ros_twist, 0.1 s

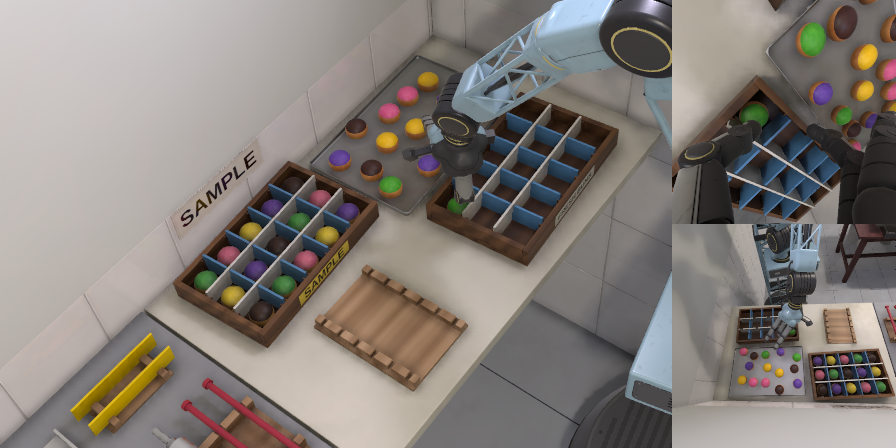R 609 -69 88, 19 -25 -95, 58 -75 31, 61, tips 0 -43 176, 30 121 161, 0 41 178, -30 123 158. Base. Camera 39 1065 1508, 39 -51 -77, -87 -48 -13

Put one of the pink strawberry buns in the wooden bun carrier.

twist: {linear: {x: -0.001, y: 0.004, z: -0.025}, angular: {x: 0.00, y: 0.00, z: 0.00}}
gripper: {position: 0.063}
thumb: {thumb_x: 0.000, thumb_y: 0.000, thumb_z: 0.000}
index: {index_x: 0.000, index_y: 0.000, index_z: 0.000}
middle: {middle_x: 0.000, middle_y: 0.000, middle_z: 0.000}
ring: {ring_x: 0.000, ring_y: 0.000, ring_z: 0.000}
cmd_vel: {linear: {x: 0.000, y: 0.000}, angular: {z: 0.00}}
